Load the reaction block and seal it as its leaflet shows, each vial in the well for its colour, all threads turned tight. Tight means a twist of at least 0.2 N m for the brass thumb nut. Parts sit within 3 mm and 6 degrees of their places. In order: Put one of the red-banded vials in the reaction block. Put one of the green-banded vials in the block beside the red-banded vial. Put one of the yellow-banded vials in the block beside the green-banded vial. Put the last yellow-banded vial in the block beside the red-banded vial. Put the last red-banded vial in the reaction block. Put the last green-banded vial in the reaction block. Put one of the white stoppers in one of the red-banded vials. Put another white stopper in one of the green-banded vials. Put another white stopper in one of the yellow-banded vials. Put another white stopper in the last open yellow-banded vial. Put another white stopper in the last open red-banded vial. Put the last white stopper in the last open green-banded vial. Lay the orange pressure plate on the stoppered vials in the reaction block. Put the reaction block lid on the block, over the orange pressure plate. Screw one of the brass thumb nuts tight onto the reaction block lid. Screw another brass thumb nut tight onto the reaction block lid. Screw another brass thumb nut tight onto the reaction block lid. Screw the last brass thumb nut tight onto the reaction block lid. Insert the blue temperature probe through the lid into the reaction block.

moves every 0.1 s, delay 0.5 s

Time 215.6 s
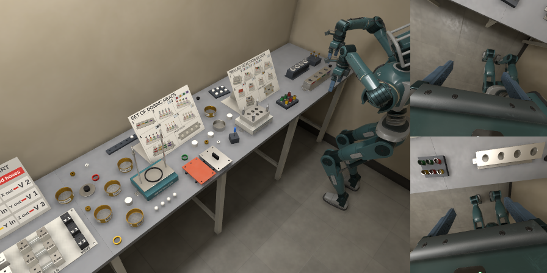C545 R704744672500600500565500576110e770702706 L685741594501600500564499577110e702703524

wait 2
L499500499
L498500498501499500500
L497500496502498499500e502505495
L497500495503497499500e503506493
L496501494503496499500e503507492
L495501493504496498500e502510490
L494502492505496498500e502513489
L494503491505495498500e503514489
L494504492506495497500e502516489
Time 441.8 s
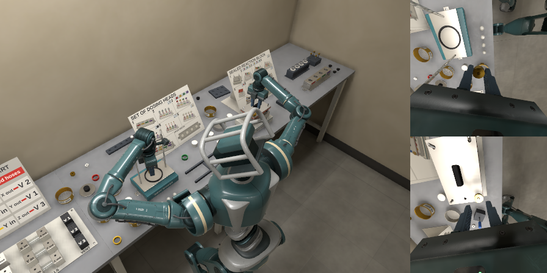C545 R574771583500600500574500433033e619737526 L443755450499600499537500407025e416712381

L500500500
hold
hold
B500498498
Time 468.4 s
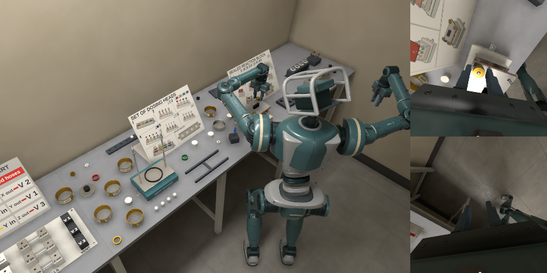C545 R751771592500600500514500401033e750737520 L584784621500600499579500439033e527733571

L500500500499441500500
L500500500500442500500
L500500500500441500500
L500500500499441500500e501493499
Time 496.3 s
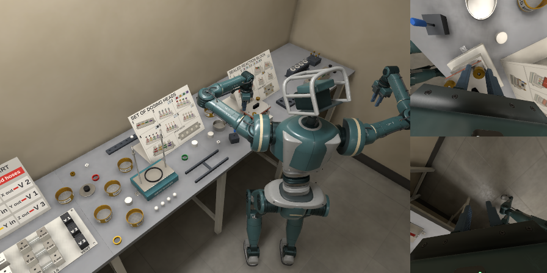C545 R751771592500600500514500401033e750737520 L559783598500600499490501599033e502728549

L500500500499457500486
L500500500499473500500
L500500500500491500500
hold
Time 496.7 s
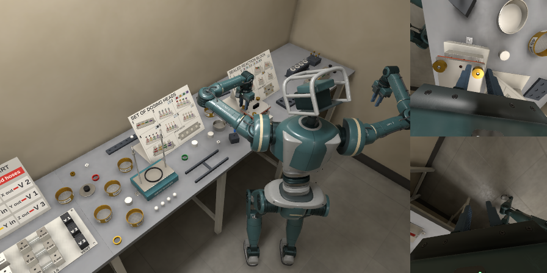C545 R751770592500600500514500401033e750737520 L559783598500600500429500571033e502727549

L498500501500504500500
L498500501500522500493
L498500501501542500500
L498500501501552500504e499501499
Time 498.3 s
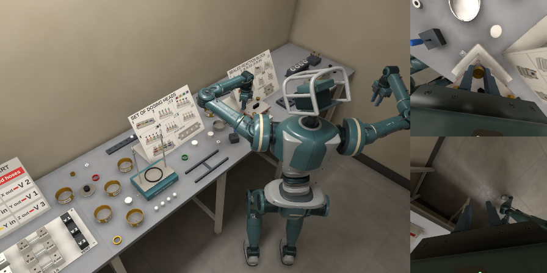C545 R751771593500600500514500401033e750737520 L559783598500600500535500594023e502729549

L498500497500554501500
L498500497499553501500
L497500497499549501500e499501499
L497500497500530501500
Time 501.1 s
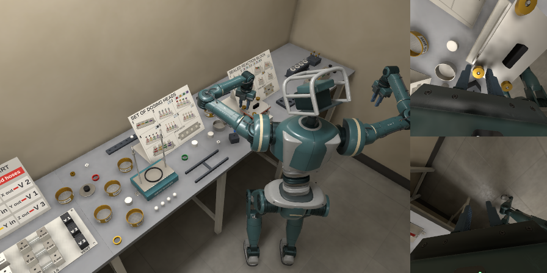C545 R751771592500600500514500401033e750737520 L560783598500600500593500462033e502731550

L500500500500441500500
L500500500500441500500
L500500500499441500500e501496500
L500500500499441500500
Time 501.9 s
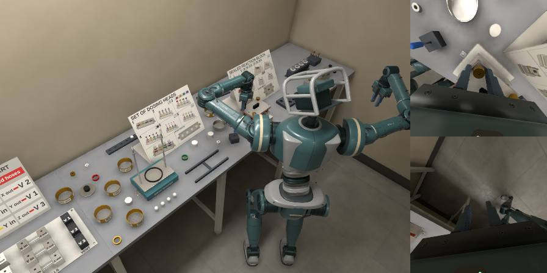C545 R751770592500600500514500401033e750737520 L559783598500600500519500598033e502728549

L500500500500441500500
L500500500500441500500
L500500500500442500500e501495499
L500500500500441500500
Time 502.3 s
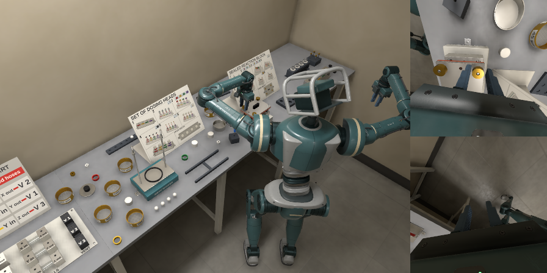C545 R751770592500600500514500401033e750737520 L559783598500600499436500577033e503727549

L500500500500441500500
L500500500499441500500e501494499
L500500500499441500500
L500500500500441500500
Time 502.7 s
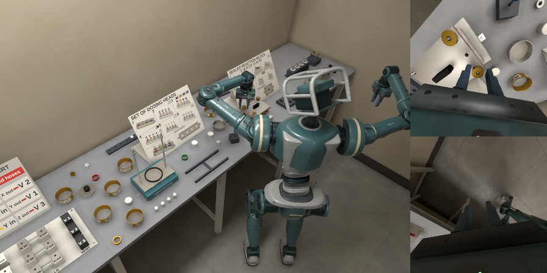C545 R751771592500600500514500401033e750737520 L559783598500600499400500499033e503725549

L500500500500442500500
L500500500500441500485e502493499
L500500500499457500500
L500499500499481500500
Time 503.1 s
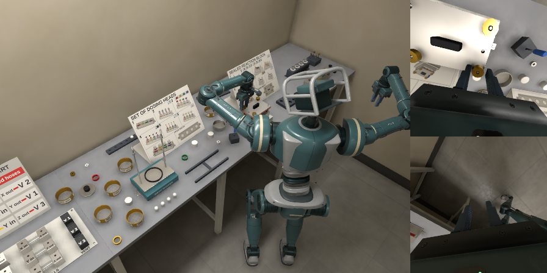C545 R751770592500600500514500401033e750737520 L559783598500600499437499422033e503723549

L500500500500496500500
hold
L500500500500515500493
L500500500500539500500
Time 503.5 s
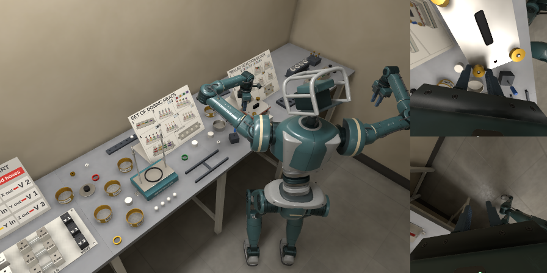C545 R751770592500600500514500401033e750737520 L559783598500600500521500402032e504721548

L500500500500554500500
L500500499500558500500e499505501
L500500499500558500500
L500500499500559500500e499503500
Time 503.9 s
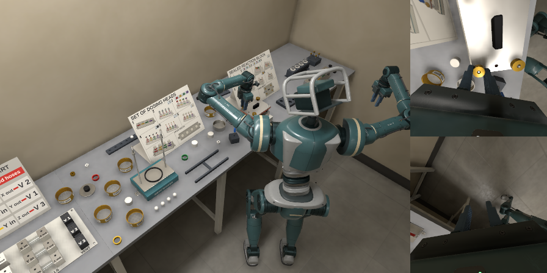C545 R751771592500600500514500401033e750737520 L559783598500600500537500407025e504720548

L500500498500559500500
L500500498500558500500
L499500498500559500500e498505500
L499500498500560500500
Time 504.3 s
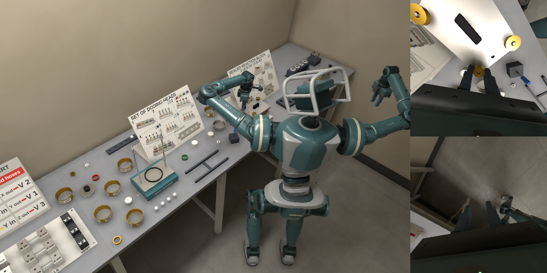C545 R751771593500600500514500401033e750737520 L559783598500600499467499405025e504722549

L498500498500559500500e498503499
L498500499500559500500
L498500499500559500500
L498500499500559500500e499504500
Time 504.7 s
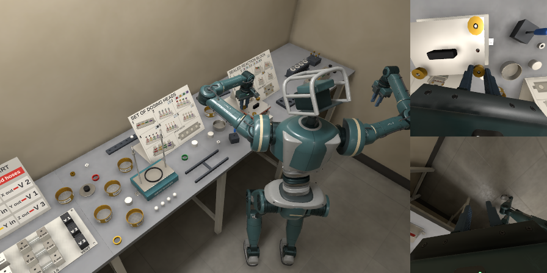C545 R752771593500600500514500401033e750737520 L559783599500600500406499465024e503724549

L498500499501559500500
L498500499501559500500
L498500499500558500500e500501500
L498500499500559501500
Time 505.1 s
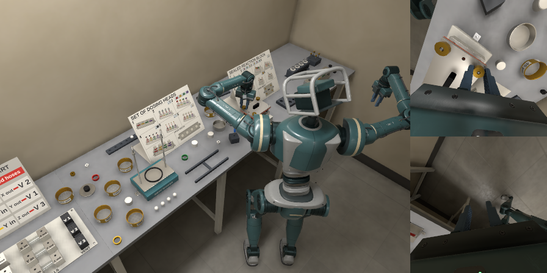C545 R752771592500600500514500401033e750737520 L560783598500600499414500550023e503726549

L498500499501559501500
L498500500501558501500
L498500500501558501500e500500500
L498500500501559500500
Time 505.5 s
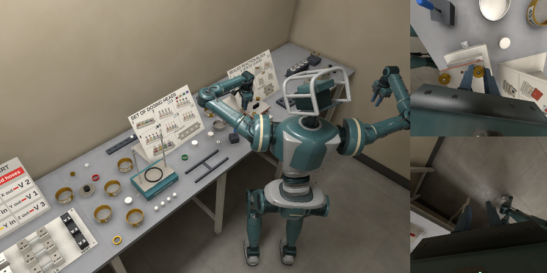C545 R752771592500600500514500401033e750737520 L560783598501600500485500599023e502728549

L498500500501559500500
L498500500501559501500
L498500500501559501500e499503500
L498500500501558500500
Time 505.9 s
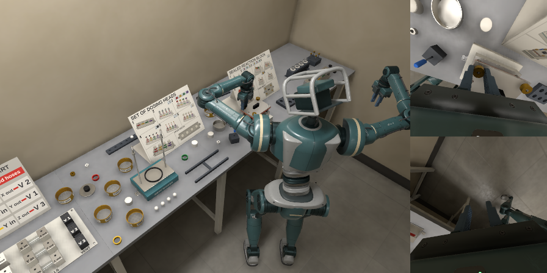C545 R752771593500600500514500401033e750737520 L560783598500600499567500574023e502729550

L498500500500543500500
L498500500500520501500
hold
hold
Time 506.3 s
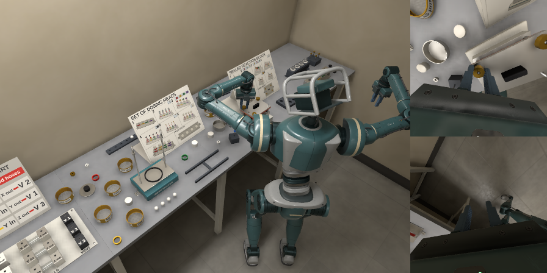C545 R752771592500600500514500401033e750737520 L560783598500600499600500495023e502731550

L500500500500500500500
hold
hold
hold
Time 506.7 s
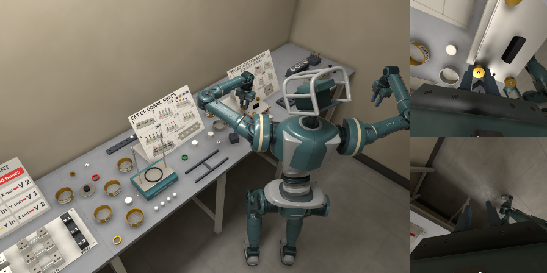C545 R752771592500600500514500401033e750737520 L560783598500600499579499438023e502732550

L500500500500500500510
hold
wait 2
L500500500500497500500
L499500500500477500500
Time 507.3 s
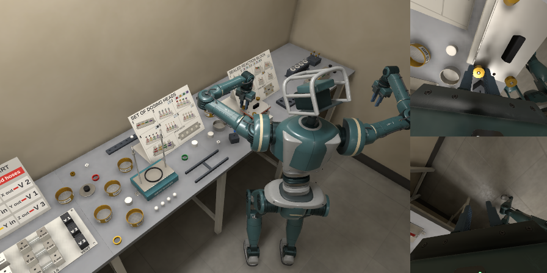C545 R751771592500600500514500401033e750737520 L560783598500600499578499438023e502732550

L498500500500454500500
L498500499500443500500e500498499
L499500499499441500500
L500500500499442500500e501495500
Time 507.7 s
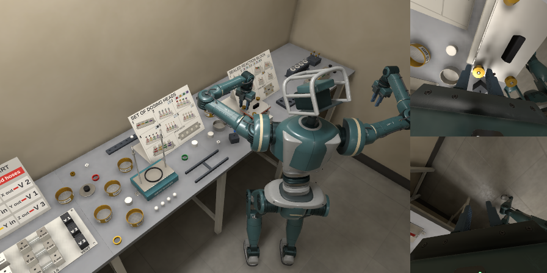C545 R751771592500600500514500401033e750737520 L560783598500600499578499438033e502732550

L500500500499441500500
L500500500500440500500
L500500500500442500500
L500500500500441500500e501494499
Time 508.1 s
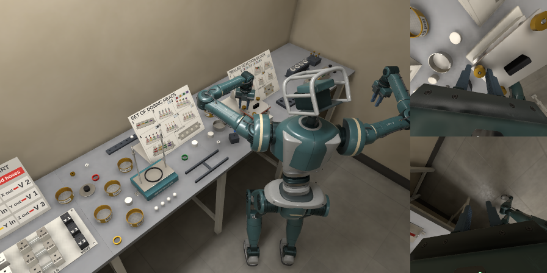C545 R751770592500600500514500401033e750737520 L559784598500600500599500489033e502731550

L500500500500441500500
L501500500500441500500
L500500500499442500500
L500500500499442500500e500496499
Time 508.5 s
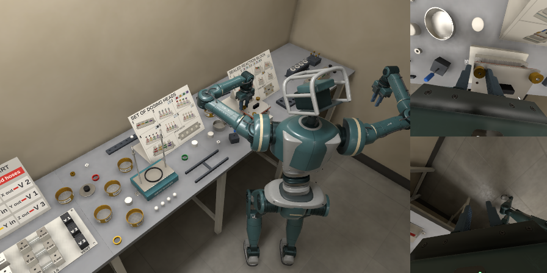C545 R751771592500600500514500401033e750736520 L559783598500600499572501570033e502730550

L500500500500441500500
L500500500500441500500
L500500500500441500500e500496499
L500500500500441500500
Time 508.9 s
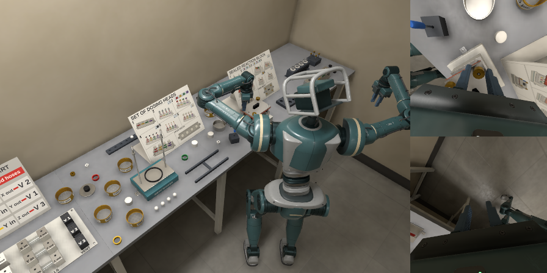C545 R751771592500600500514500401033e750737520 L559784598500600500490500600033e502729549

L500500500500441500500
L500500500500441500500e501495499
L500500500500442500500
L500500500499441500500
